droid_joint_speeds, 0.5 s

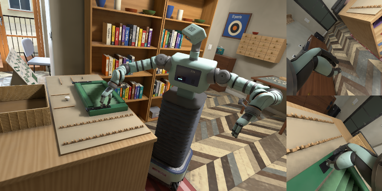R joints 46 63 -29 97 70 -85 71, 585 -345 69, -1 0 -100, 98 -20 -1, 20, tips 19 31 105, 18 76 105, 3 49 106. L joints 37 86 -17 103 106 -73 26, 519 401 163, 0 0 -100, -94 34 0, 12, tips 12 -27 104, 20 -51 105, 6 -52 105. Torso joints 191. Base. Camera 1352 296 600, -82 -41 -40, -50 86 13

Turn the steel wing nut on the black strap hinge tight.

[0.00, 0.00, 0.00, 0.00, 0.00, 0.00, 0.00, 1.00, -0.001, 0.024, -0.010, 0.000, 0.000, 0.000, 0.001, -0.015, -0.010, 0.00, 0.00, 0.00, 0.00, 0.00, 0.00, 0.00, 0.86, 0.000, 0.000, 0.000, 0.000, 0.000, 0.000, 0.000, 0.000, 0.000, 0.000, 0.000, 0.000, 0.000]
